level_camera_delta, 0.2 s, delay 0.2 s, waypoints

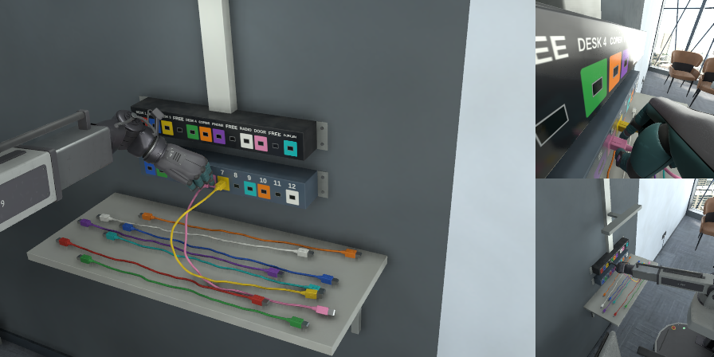R -183 667 1301, 28 85 45, 88 -3 -48, 0, tips 12 36 120, 16 64 122, 7 32 69, -8 29 64, -17 31 56. Base. Camera 820, -2 46 89, 100 5 0

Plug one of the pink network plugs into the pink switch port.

R470476483500487500502t500496499i499503500m500500503r500500503l500501504 B500500500
